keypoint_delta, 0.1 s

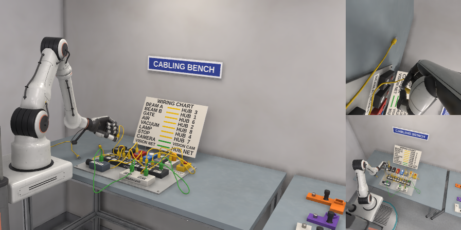R -271 577 1832, 91 42 0, 0 0 100, 0, tips 24 50 154, 26 80 156, 9 64 90, -14 61 80, -31 59 72. Base. Camera 671, 1 22 97, 100 -6 0

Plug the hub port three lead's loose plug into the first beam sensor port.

R500506500502497505502497496t504522489i505479487m500499500r500500500l501500500 B500500500
